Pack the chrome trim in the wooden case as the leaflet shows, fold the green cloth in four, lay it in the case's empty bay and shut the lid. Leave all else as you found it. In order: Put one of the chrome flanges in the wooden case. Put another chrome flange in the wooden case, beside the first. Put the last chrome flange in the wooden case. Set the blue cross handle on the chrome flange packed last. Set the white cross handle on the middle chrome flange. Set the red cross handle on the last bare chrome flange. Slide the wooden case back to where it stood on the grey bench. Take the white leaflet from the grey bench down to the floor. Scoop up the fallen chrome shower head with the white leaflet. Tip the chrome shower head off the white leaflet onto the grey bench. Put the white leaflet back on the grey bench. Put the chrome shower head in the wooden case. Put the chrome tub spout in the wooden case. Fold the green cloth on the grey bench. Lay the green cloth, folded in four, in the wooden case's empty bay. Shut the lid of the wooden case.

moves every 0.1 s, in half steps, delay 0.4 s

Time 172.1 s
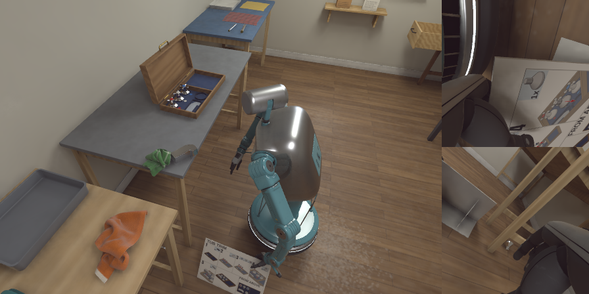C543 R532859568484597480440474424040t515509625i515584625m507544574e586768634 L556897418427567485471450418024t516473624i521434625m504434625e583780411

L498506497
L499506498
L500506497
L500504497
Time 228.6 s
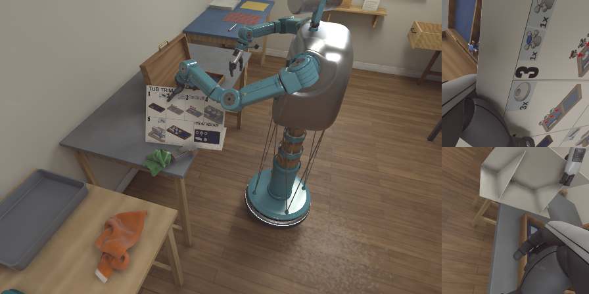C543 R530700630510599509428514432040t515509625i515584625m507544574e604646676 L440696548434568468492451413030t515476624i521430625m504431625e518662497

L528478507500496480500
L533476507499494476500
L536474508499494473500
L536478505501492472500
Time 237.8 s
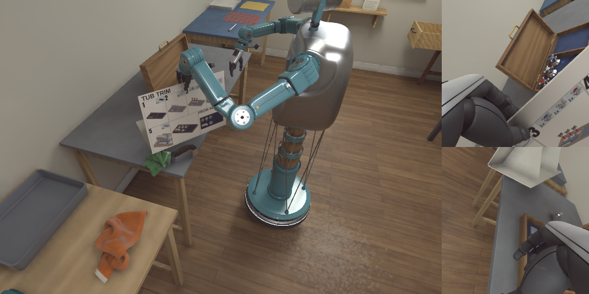C543 R530700630510599509428514432040t515509625i515584625m507544574e604645676 L465655511494600506558508419000t516462624i521450624m505450624e525654453

L494500472502466503500
L495500474501464504500
L495500474501464504500
L495500474502466503500
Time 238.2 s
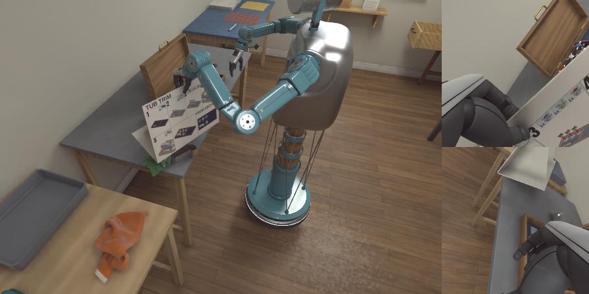C543 R530700630510599509428514432040t515509625i515584625m507544574e604645676 L464656505490599507577512437000t516462624i521450624m505450624e528655448

L495500474502466503500
L496500475502468503500
L496500478501472504500
L497500482500478503500
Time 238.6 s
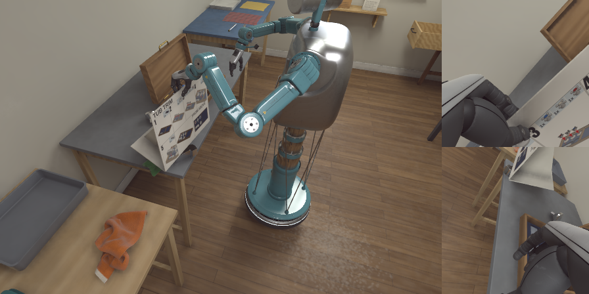C543 R530700630510599509428514432040t515509625i515584625m507544574e604645676 L462656499486599505590514459000t516462624i521450624m505450624e531656446

L498500487500484500500
L498498494500492500500
hold
hold
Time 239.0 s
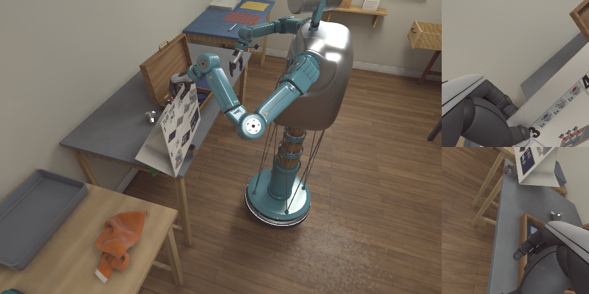C543 R530700630510599509428514432040t515509625i515584625m507544574e604645676 L461656494483599503596517480000t516462624i521450624m505450624e532656444

hold
B506502497
B517506491
B529510485
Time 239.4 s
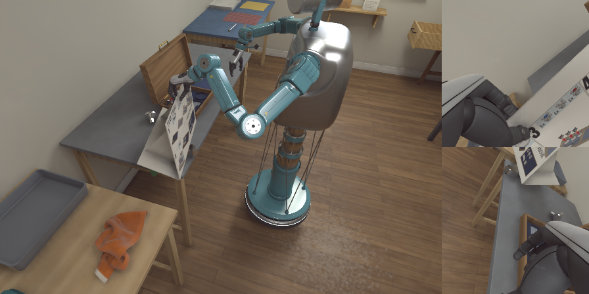C543 R530700630510599509428514432040t515509625i515584625m507544574e604645676 L461656492483599502597517485000t516462624i521450625m505450624e532656445

L493504500 B540513480
B548515476
B554517473
B558519471
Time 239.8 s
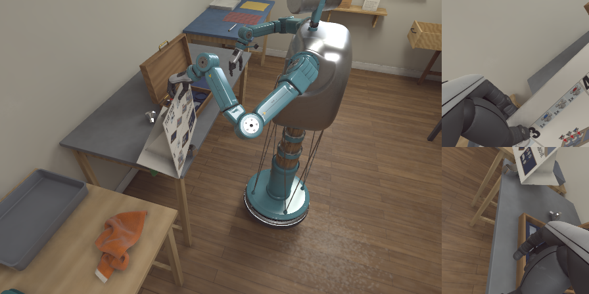C543 R527700631510599509427514433040t515509625i515584625m507544574e600645676 L456656495483599502597517483000t516462624i521450625m505450624e522656447

B560519470
B558519470
B554517472
L503496500501500502500 B548515476
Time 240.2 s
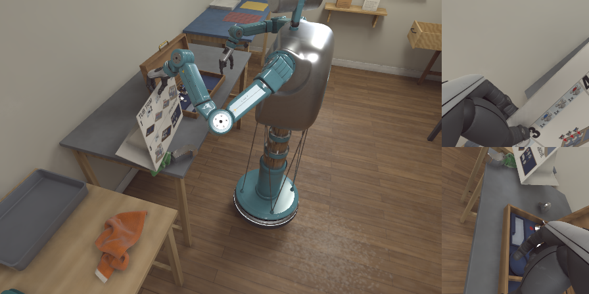C543 R510700638511599508422514439040t515509625i515584625m507544574e587645677 L429656508483599504595517476000t516462624i521449625m505450624e490656454

B540513480
B530510485
B519506490
hold
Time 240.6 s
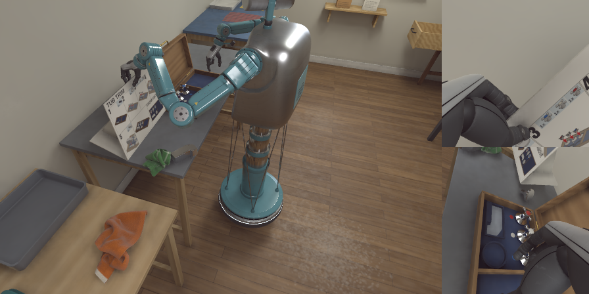C543 R492700647512599507417514447040t515509625i515584625m507544574e572645679 L399657525484599505593517467000t516462624i521449625m505450624e457656466

hold
hold
hold
hold
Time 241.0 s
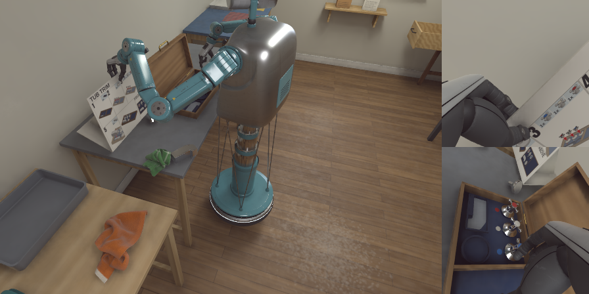C543 R484700652512599507415514450040t515509625i515584625m507544574e567645680 L386657534484599506591517463000t516462624i521449625m505450624e445656471

hold
Lt502474488m500510495
hold
hold
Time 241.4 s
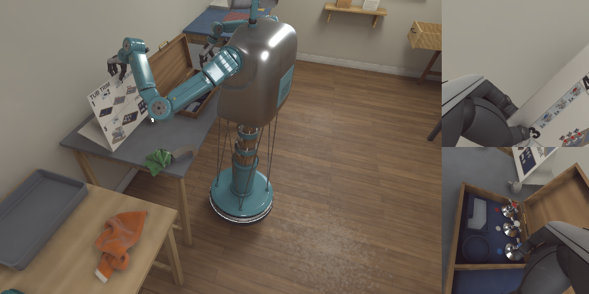C543 R485700652512599507415514450040t515509625i515584625m507544574e567645680 L387656533484599506591517463000t516462624i521449625m505450624e446657471

L486500505
L470500513499500498500
L450500520499498498500
L437500525500498497500
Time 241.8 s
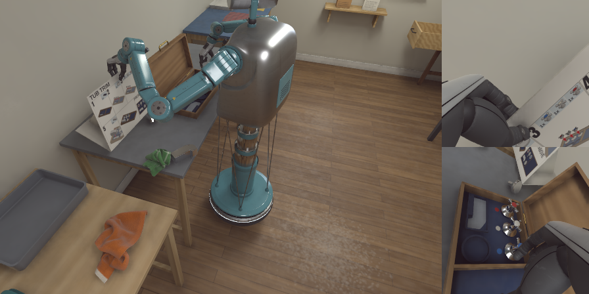C543 R485700652512599507415514450040t515509625i515584625m507544574e567645680 L387656533484598506591517463000t516462624i521450625m505450625e446656471

L426500528499498496500
L425502530
L425506534499498498500
L431510537499498498500
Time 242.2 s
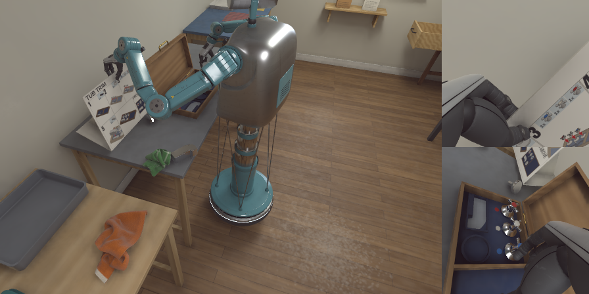C543 R484700652512599507415514450040t515509625i515584625m507544574e567645680 L379657536485599505592516464000t516462624i521449625m506450625e442655478

L444520545498498497500
L457530550
L471536555499500498500
L481538557500500497500m499511493
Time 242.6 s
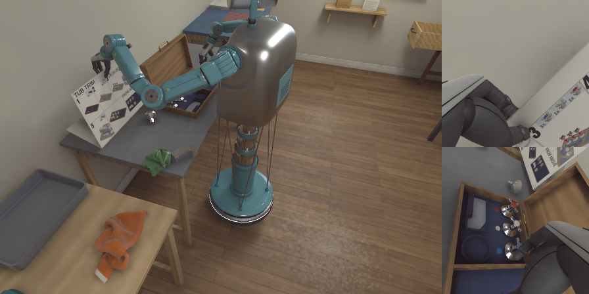C543 R484700652512599507415514450040t515509625i515584625m507544574e567645680 L363658543489599504593512465000t516462624i521450625m506450625e436650492

L493534558
L508530557m500509494
L517526555m502506497
L517528552
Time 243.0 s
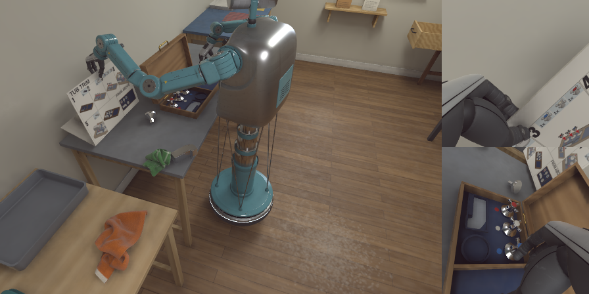C543 R484700652512599507415514450040t515509625i515584625m507544574e567645680 L355665553491600503593509465000t516462624i521450625m505450625e434648504

L511530542
L505532529500500503500
L496534515m501508495
L489532508502500503500
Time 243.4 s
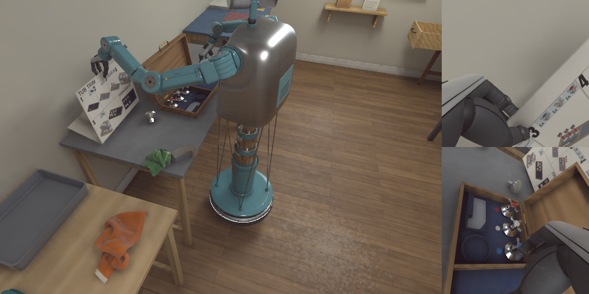C543 R484700652512599507415514450040t515509625i515584625m507544574e567645680 L357672565492600503593509466000t515462624i521449625m503450624e435650511

L482526509504500505500
L476524511502500506500
L473528511500500507500
L474530512502500506500t502476489
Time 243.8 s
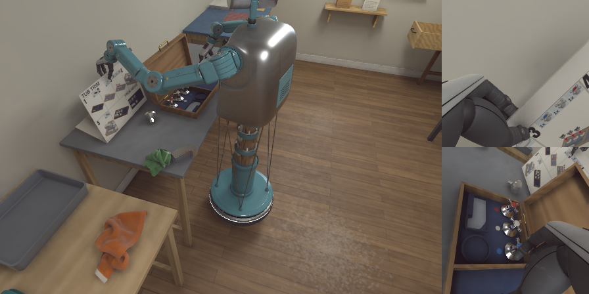C543 R484700652512599507415514450040t515509625i515584625m507544574e567645680 L357679571491600503593510466000t515462624i521449625m503449625e437652514

L477532510501500504500i498520489
L479532508501500504500
L482534509501500504500t503476490i498519491m502510495
L482534509502502506500
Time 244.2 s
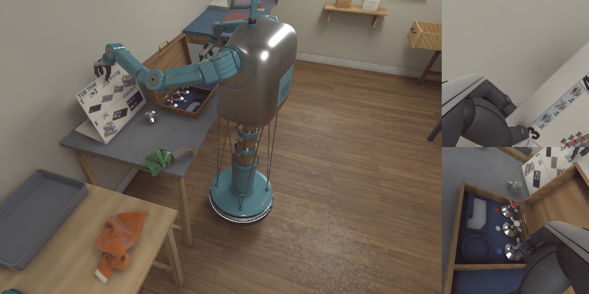C543 R485700652512599507415514450040t515509625i515584625m507544574e567645680 L351681573485599505593516466000t515461623i521448625m503448625e436650518

L486534508t504473488
L492534506501502504500
hold
L500530503
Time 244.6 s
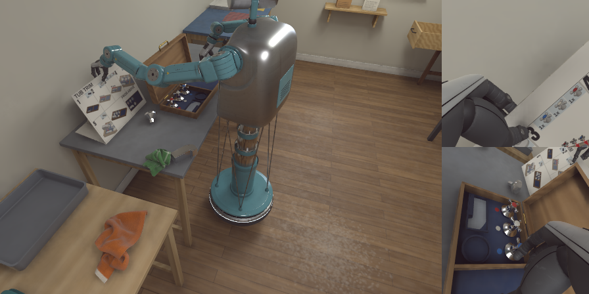C543 R485700652512599507415514450040t515509625i515584625m507544574e567645680 L346682574483598507592519467000t515461623i522446625m503448625e436646523

hold
hold
hold
L504520502
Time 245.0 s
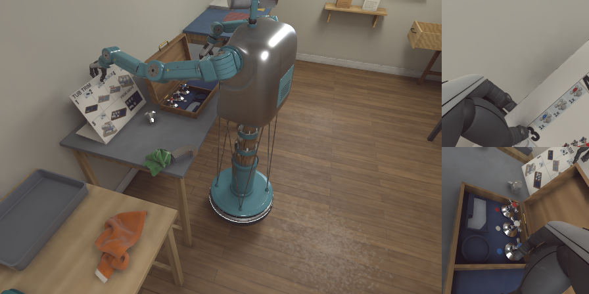C543 R485700652512599507415514450040t515509625i515584625m507544574e567645680 L344683575482598508592520467000t515460623i522444626m503448625e436644525

L507510502
L510506500
L513502500
L519502496
L527506492
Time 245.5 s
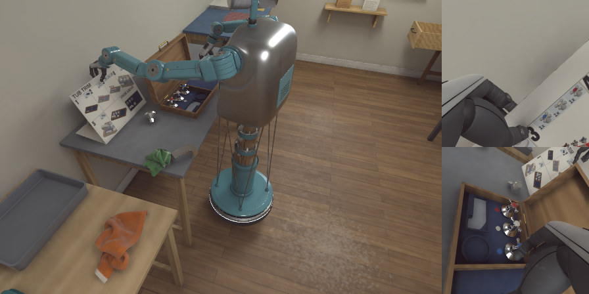C543 R485700652512599507415514450040t515509625i515584625m507544574e567646680 L345683575482598507592519467000t515460623i522444626m503448625e436645524

L527508492
L522512493i497519491m502511494
L513516498
hold
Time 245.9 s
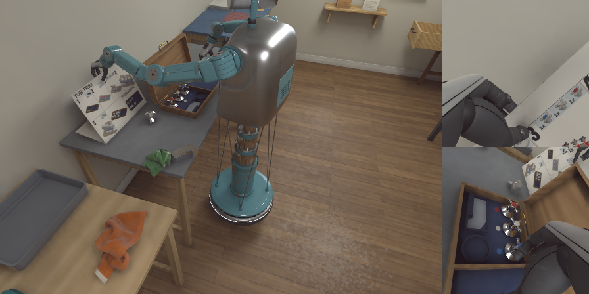C543 R485700652512599507415514450040t515509625i515584625m507544574e567645680 L348682574482598507592519466000t515460623i522446625m503448625e437651519

hold
L498500501500500500500
hold
hold
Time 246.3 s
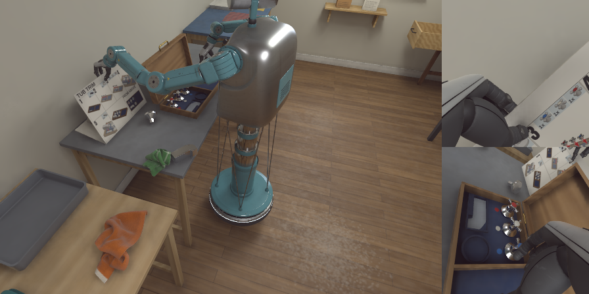C543 R485700652512599507415514450040t515509625i515584625m507544574e567645680 L351681573481598508592521466000t515460623i522447625m504448625e437654516

hold
hold
hold
hold
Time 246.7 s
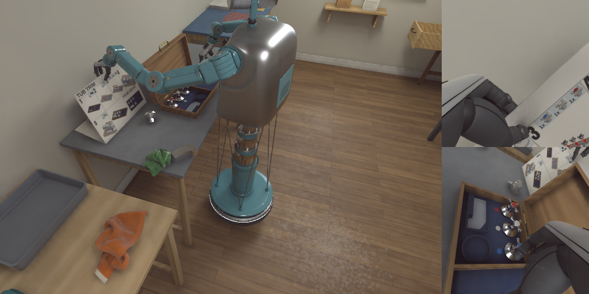C543 R484700652512599507415514450040t515509625i515584625m507544574e567645680 L351680573482598507592520467000t515460623i522447625m504448625e437653516

L500500500500500500500
hold
hold
Lt504474487i497517492m501512493
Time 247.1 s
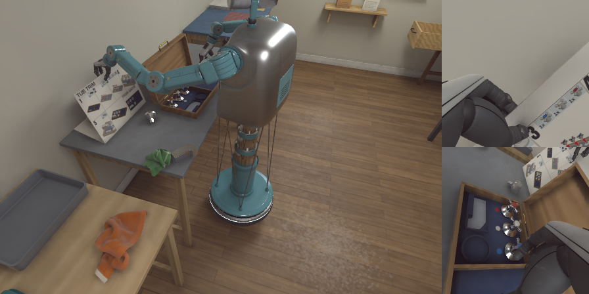C543 R485700652512599507415514450040t515509625i515584625m507544574e567645680 L351680573481598507592520466000t515460623i522447625m504448625e437653516

L500506500t502482493i498511496m500508496
L502518499t500496499i499503499m499502499
L504526499500500503500t500501500i500499500m498500500
L503528498t500502500m500499500
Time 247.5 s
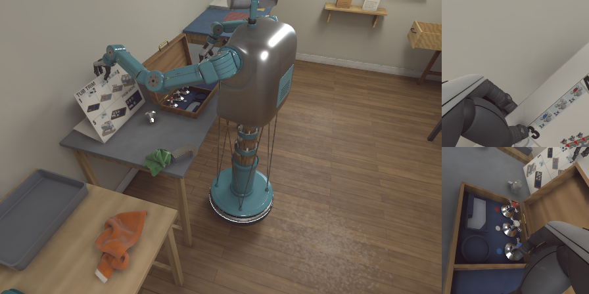C543 R485700652512599507415514450040t515509625i515584625m507544574e567645680 L351680573482598507592519466000t515459623i522447625m505447626e437653516

Lt500502500i500499499m500499499
Lt500502500m500498500
Lt500503500i501497500m500496500
Lt500506500i500494500m500493499
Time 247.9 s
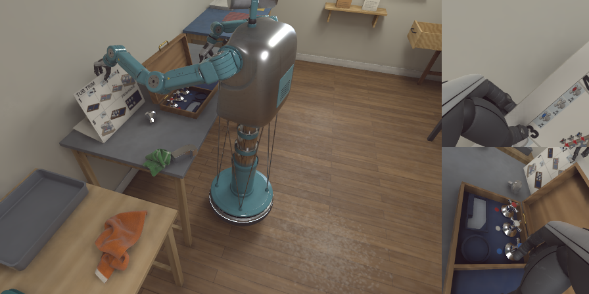C543 R485700652512599507415514450040t515509625i515584625m507544574e567645680 L352682573481598507592521466001t515461623i522445626m504446626e438655516

L497502500499500498500t500506500i499494500m500494499
L496504501t500506501i498492500m500494500
L495504504500500497500t500505501i498493500m500495500
L496504501500500497500t500505501i498492500m500495500
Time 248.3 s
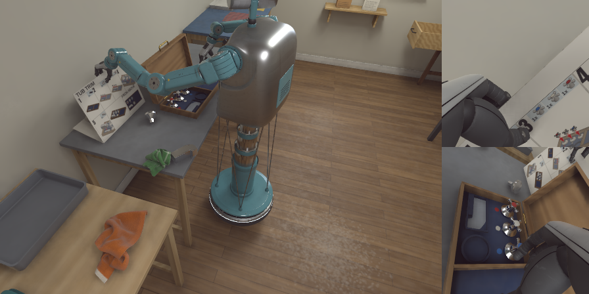C543 R485700652512599507415514450040t515509625i515584625m507544574e567645680 L351683573481598507592521466006t515464623i523442625m505443626e438655515

L496502501t500504501i499493500m500496500
L496502501499500498500t500505500i499493500m500495500
L494502502t500504500i500495500
L494504502499500498500t500506500i500495500m500495500
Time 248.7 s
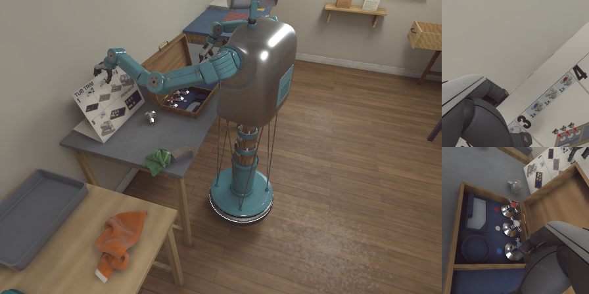C543 R484700652512599507415514450040t515509625i515584625m507544574e567645680 L351684573482598507592519466022t515471624i521433625m504435625e437653517

L497504502500500497500m500496500
L497504502500500497500t501506500i501495499m500494500
L496502501i501497500
L496500501t500506500i501495500m500495500
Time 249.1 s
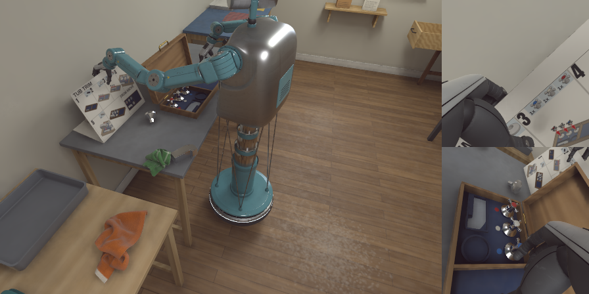C543 R484700652512599507415514450040t515509625i515584625m507544574e567645680 L350685574484598506592517466034t515476624i520424625m504430625e437652519

L496500501i501497500m500496500
Lt500506500i501495500m500495500
Li500497500
hold
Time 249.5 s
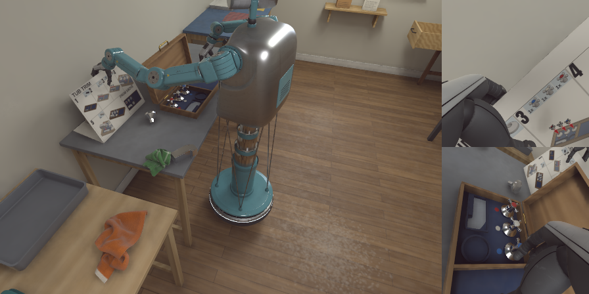C543 R484700652512599507415514450040t515509625i515584625m507544574e567645680 L349686574485599506593516466046t515482624i521419625m504424625e437650521

Lt500501500i500501500
Li500502500
Li500503501
Li500503501
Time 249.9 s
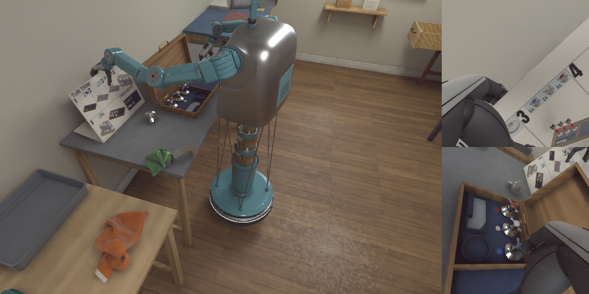C543 R484700652512599507415514450040t515509625i515584625m507544574e567645680 L348686574485599506593516466057t515488624i521413625m504418625e437650521

Li500503501
Li500503500
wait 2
L500500500i500502500
R500498500
Re500506503 Li499501500e497506500
Re500512503 L500498500e495514496
Re499514506 Le492518496
R500498500e499514506 Le492520496
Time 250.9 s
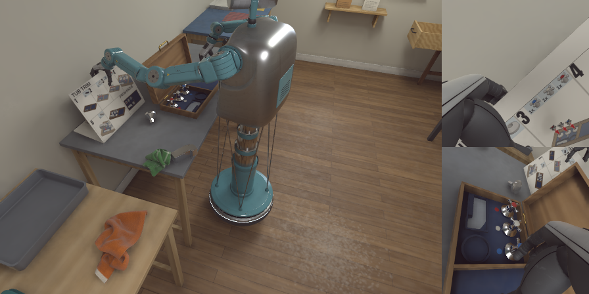C543 R484700652512599507415514450040t515509625i515584625m507544574e567645680 L348686574485599506593516466056t515489624i521418626m504418625e437650521

Re499518506 Le492522496
Re498522507 Le489526496
Re498522507 Li501500500e489528496
R500498500e496524508 Le488530497
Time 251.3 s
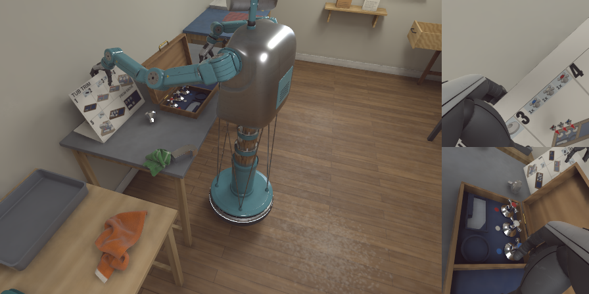C543 R484700652512599507415514450040t515509625i515584625m507544574e567648681 L348686574485599506593516466055t515489624i520419625m504418625e436653520

Re496526508 Le486530498
Re494528509 L500498500e486530498
R500498500e493528508 Li500499500e487530500
Re493528508 Le486528501
